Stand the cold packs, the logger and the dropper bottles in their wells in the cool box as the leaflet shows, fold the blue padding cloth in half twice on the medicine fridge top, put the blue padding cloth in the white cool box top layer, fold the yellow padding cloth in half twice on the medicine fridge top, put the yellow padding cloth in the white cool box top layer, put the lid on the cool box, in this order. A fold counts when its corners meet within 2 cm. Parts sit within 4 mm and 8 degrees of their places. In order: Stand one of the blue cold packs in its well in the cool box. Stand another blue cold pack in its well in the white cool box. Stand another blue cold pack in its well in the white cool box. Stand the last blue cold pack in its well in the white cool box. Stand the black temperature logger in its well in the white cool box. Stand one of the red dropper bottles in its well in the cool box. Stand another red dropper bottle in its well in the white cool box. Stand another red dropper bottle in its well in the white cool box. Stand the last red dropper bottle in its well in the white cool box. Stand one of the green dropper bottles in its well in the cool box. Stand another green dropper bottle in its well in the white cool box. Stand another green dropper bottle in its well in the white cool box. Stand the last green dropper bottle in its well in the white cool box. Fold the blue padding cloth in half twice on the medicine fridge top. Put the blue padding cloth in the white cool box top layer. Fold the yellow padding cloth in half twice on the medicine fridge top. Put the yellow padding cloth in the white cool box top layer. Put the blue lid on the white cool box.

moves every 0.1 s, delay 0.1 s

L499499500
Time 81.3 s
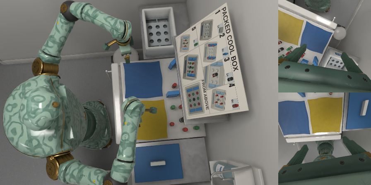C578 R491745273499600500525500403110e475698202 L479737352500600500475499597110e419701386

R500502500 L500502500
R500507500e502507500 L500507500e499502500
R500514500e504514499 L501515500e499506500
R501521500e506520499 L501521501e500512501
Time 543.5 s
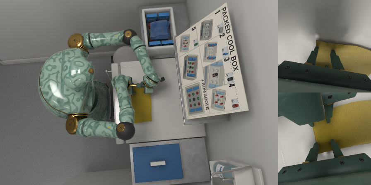C578 R489816320534594503510499400039e481738252 L507817322483599498509500400038e483764387

R499500500 L499500500
R500501500 L499502500
R500502500 L499503500
R501502500 L499503500
R501502500 L499503500
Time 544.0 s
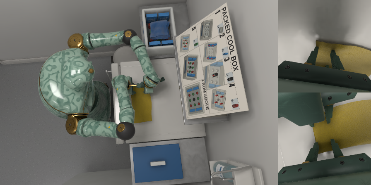C578 R489817320534594503510500400039e481739252 L507818322483599498509500400038e483764387

R500502500 L499503500
R500502500 L498503500
R500502500
R501502500 L499502500
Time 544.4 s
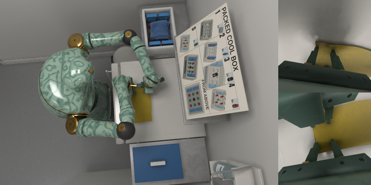C578 R490818320534594503510500400039e481739252 L507819322483599498509500400038e483765387

R500502500
R500502500
L499503500
R500502500500500500493 L499503500500500500493
hold
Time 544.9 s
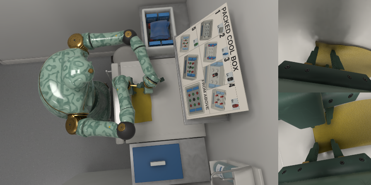C578 R490818321534594503510500400038e481740252 L507819322484599498509500400038e483765387

hold
R500502499
R501503499500500500495 L499503500500500501495
hold
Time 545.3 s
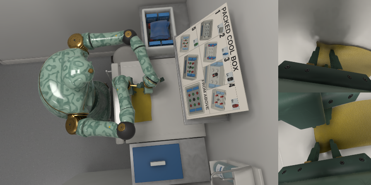C578 R490818321535594503510500400028e482740252 L507819322484599498509499400027e483765387

R500502500
hold
R500503500500500500494 L499503500500500500494
hold
hold
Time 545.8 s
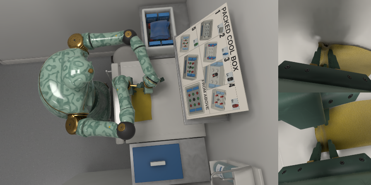C578 R490818321535594503510500400022e482740252 L507819322483599498509499400022e483765387

hold
R500502499500500501495 L499503500501500501495
hold
R500503499
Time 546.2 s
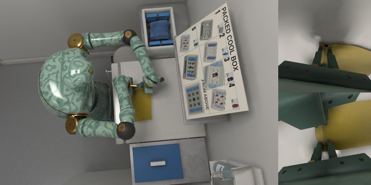C578 R490818321535594503510500400018e482740252 L507819322483599498509500400018e483765387

R500503500 L500503500500500500500
R500503500500500500493 L500503500500500500493
hold
L500503501500500500493
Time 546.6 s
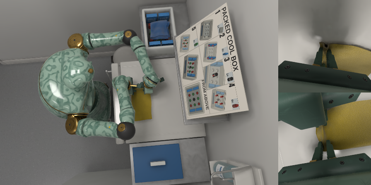C578 R490818321535594504510500400013e482740252 L507819322483599498509500400013e483765387

L500503501500500500493
R500503499499500500494 L500503500500500500495
R500503499499500500494 L500503500500500500495
L499504500501500500495
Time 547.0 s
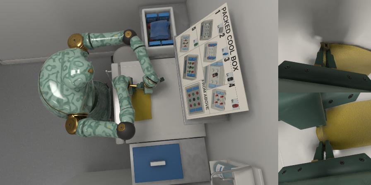C578 R490818321535594503510500400008e482740252 L507819322483599498509499400009e483765387

hold
R500503499500500501500 L500503500
hold
hold
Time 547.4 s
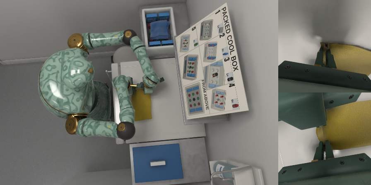C578 R490818321535594503510500400007e482740252 L507819322484599498509500400009e483765387

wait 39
R501504499
hold
R500503499
L500504500
hold
hold
hold
hold
hold
hold
hold
hold
hold
R500500500500500500500
hold
hold
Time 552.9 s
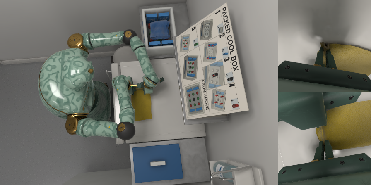C578 R490818321535594504510500400007e481740252 L507819322483599498509500400009e483765387

hold
R500500500
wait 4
R500501500500500500508
hold
hold
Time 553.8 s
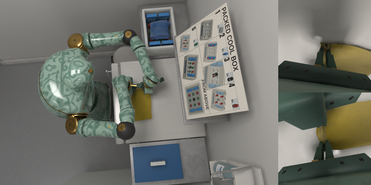C578 R490818321535594503510500400007e481739252 L507819322483599498509500400009e483765387

hold
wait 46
R500500500500500500494
hold
hold
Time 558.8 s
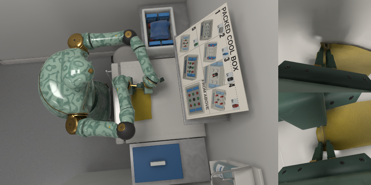C578 R490818321535594503510500400008e481739252 L507819322483599498509500400009e483765387

R500500500500500500497
hold
hold
hold
R500501500500500500497
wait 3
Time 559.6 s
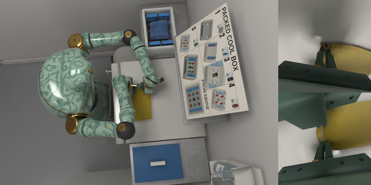C578 R490818321535594503510500400005e481739252 L507819322483599498509500400009e483765387

R500496499 L499497500
R500491499500501501500 L499490500
R500482499 L499481500
R499474500500500500500 L499474500
R498471500 L497471500
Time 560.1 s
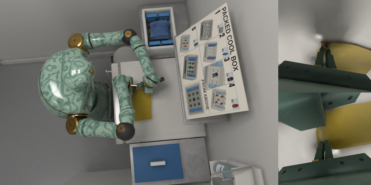C578 R490814320534594503509500400004e480738251 L507815322483599498509500400008e483763387

R498471500 L497471500
R498472500 L497472500
R497472500 L497472500
R497472500 L497471500
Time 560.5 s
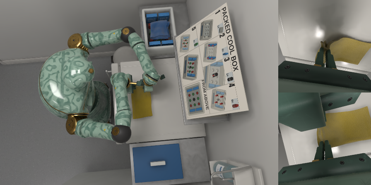C578 R489802320534594503510500400004e476731249 L506803322483599498509500400008e481755386

R498472500 L497471500
R498472500 L497472500
R498471500 L497472500
R498471500 L497472500
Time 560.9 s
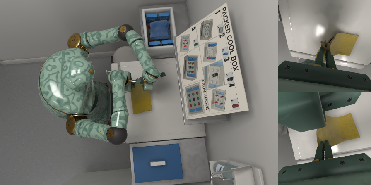C578 R488790320534594503510500400004e472726247 L505791322484599498509500400008e479747385

R498472501 L498472500
R498472501 L498472500
R498472501 L498472500
R498474500 L497474500
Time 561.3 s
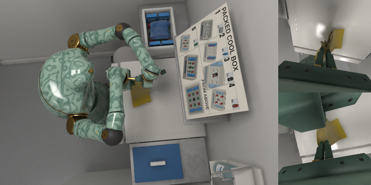C578 R488778321534594503510500400004e467721246 L504779322483599498509500400008e475740382

R498478500e495495501 L498478501
R499484501e500500502 L499484501
R500490501e502501502 L499490500
R500495500e501501501 L499495500
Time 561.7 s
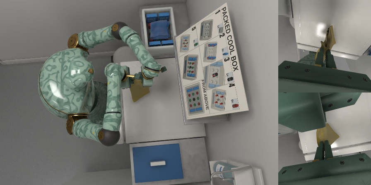C578 R487769321534594504510500400004e465719246 L504770322484599498509500400008e472734380

Re501501500
hold
hold
hold
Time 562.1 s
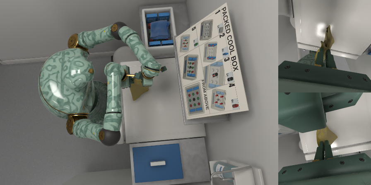C578 R487768321534594503510500400004e465719246 L503769322483599499509500400008e472733379

hold
hold
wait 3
R499502506 L499501505
R498504512500501499500 L498504511
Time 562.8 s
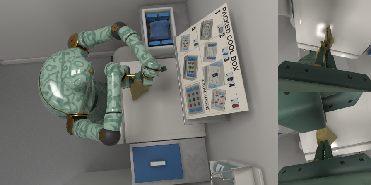C578 R487768321534594503510500400004e465719246 L503769322483599499509500400008e472733379

R497506519 L498507518
R497508523500500499500 L497508522499499501500
R497510524 L497510523
R497512523 L497512523500500500500
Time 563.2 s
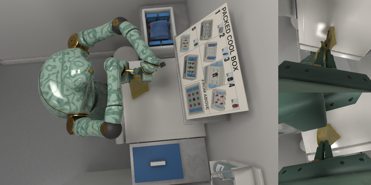C578 R486771329535594503509500400004e467719253 L503772330483599497510499401008e473735387

R497514521 L497514521
R498516520 L498515519501500500500
R498517518501500499500 L498517519
R498518518 L498518518501500500500
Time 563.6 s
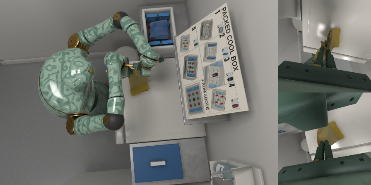C578 R485777338535594503509500400004e469721263 L502778339483599498510500400008e473739398

R498518518502500500500 L498518518501500500500
R498518517 L498518517
R498519517 L498518517501500500500
R498519517502499500500 L498519517502500500500
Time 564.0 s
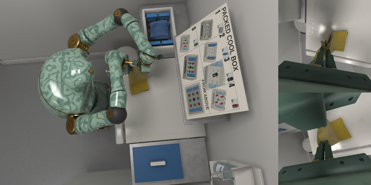C578 R485785345535593504509501400004e472725270 L501787346483599499510501401008e473743406

R498520516503499500500 L498519516503500500500
R498519515503500500500 L498520515e500514513
R499518513503500500500 L498518514502500500500
R499515512 L498515512502500500500
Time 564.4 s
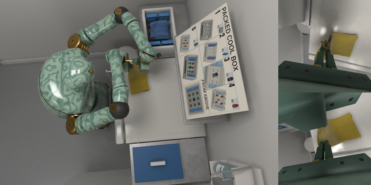C578 R484794352535593507509504401004e474730276 L500795353483598502510504401008e472748412

R499511508502500500500 L499511508502500500500
R499507506 L499507505502500500500
R499503503 L499503503
hold
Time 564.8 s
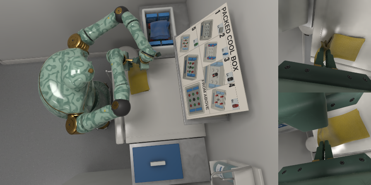C578 R484798355535593509509506401004e476733279 L500799356483598504510506401008e472751415

hold
hold
R499494501 L500493501
R499487502 L500486502499500500500
R499479503499500500500 L499479503
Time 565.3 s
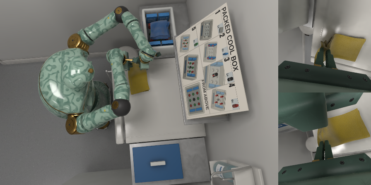C578 R484798356535593509509507401004e475733280 L500799357483598505510507401008e472751415

R499474504 L499474504499501500500
R498472504499500500500 L499472504499501500500
R498472503499500500500 L499472503498500500500
R499472503498500500500 L499472503
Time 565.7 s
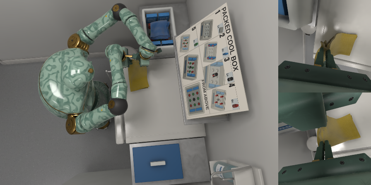C578 R484789357535593509509506401004e472728281 L500790358483598503509505401008e469745415

R499471503 L500472503499500500500
R499471502499500500500 L499472501499500500500
R499472500499500500500 L499472500499500500500
R500472500 L499472500499500500500
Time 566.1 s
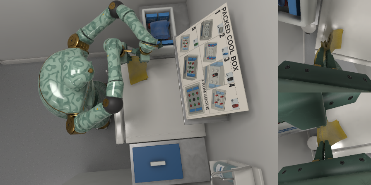C578 R483776358534594506510503401004e467723282 L500777359483599501509502400008e466738414

R500472500499500499500 L499472500499500500500
R500474500498500499500 L499474500499500500500
R499478500 L500478500499500500500
R499484500 L500484500
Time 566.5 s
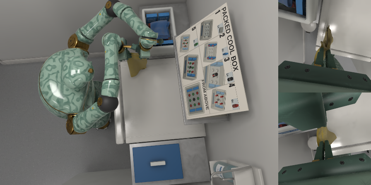C578 R483765358535594505510501401004e461719283 L500766359483599499509501400008e463731411

R500489499 L500490499499500499500
R500494499 L499495500
hold
L499499500
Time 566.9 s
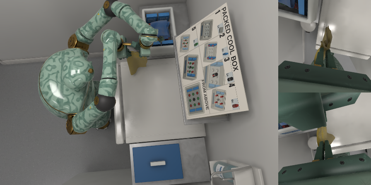C578 R483760358535594504510501401004e459717284 L500761359484599498509500400008e462729410

hold
hold
hold
hold
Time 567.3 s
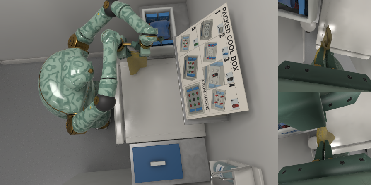C578 R483760358535594504510501401004e459717284 L500761359484599498509500400008e462729410

hold
hold
hold
hold
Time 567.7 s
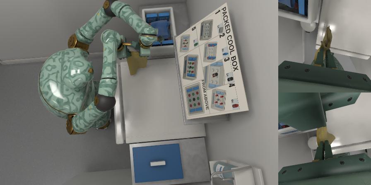C578 R483760358535594504510501401004e459717284 L500761359484599498509500400008e462729410

hold
hold
hold
hold
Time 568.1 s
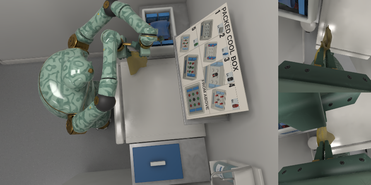C578 R483760358535594504510501401004e459717284 L500761359484599498509500400008e462729410

hold
hold
hold
hold
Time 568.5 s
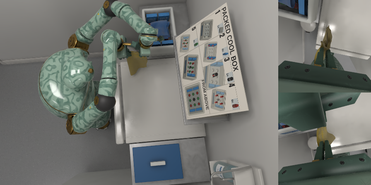C578 R483760358535594504510501401004e459717284 L500761359484599498509500400008e462729410

hold
hold
hold
hold
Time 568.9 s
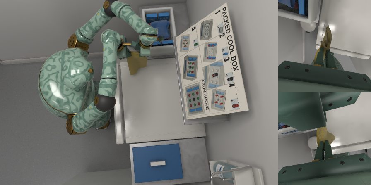C578 R483760358535594504510501401004e459717284 L500761359484599498509500400008e462729410

hold
hold
hold
hold
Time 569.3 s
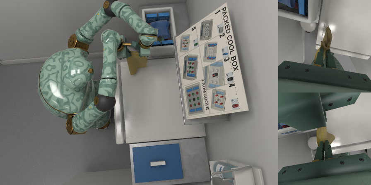C578 R483760358535594504510501401004e459717284 L500761359484599498509500400008e462729410

hold
hold
hold
hold
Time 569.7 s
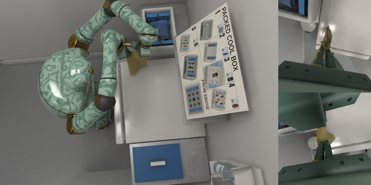C578 R483760358535594504510501401004e459717284 L500761359484599498509500400008e462729410

hold
hold
R499504499502501500500 L500504498503500500500
R499509497504501500500 L500509496506500501500
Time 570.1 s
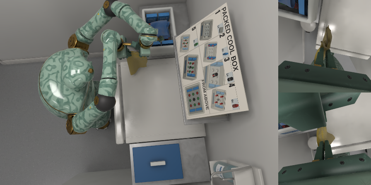C578 R483760358535594504510501401004e459717284 L500761359484599498509500400008e462729410

R500512490505500500500 L500512489506500501500
R501512484504500501500 L501512483504501500500
R501511480503500501500 L501512479503501500500
R500511479 L500511478502500500500
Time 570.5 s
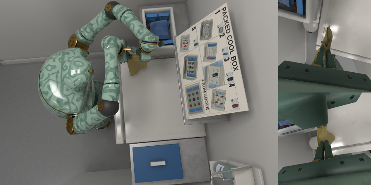C578 R484764354535593509509507401004e464719277 L500765355482598505509507401008e464729405

R500511478501500500500 L501511478
R501512479 L501512480
R501513480 L501514480
R501514480 L501514480
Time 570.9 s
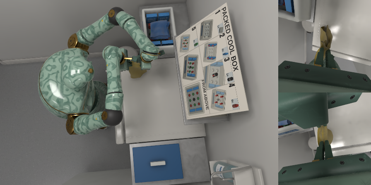C578 R484769345535593511509509401004e468720267 L501771346482598507509509401008e468732398

R501514480 L501514480
R501515480e508510482 L501514481
R501515481499500500500 L501515481499500500500
R501516481498500500500 L501516482498500500500
